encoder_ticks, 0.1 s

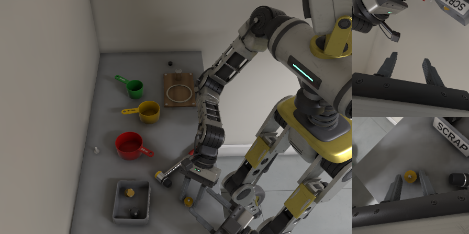R joints 28 17 -55 106 16 -77 -151, 443 7 22, 49 29 -82, 51 -86 0, 38. L joints 22 46 -44 93 -16 42 -96, 464 97 161, 33 -93 17, 91 27 -32, 57. Torso joints 403. Base. Camera 749 478 991, -33 -59 -73, -88 48 0
2363,2238,1421,3258,2234,1174,335,38,2301,2569,1551,3108,1862,2531,961,57,403,0,0,2048

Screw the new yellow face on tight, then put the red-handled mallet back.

2363,2236,1419,3246,2232,1185,334,38,2301,2569,1551,3108,1862,2531,961,57,403,0,0,2048
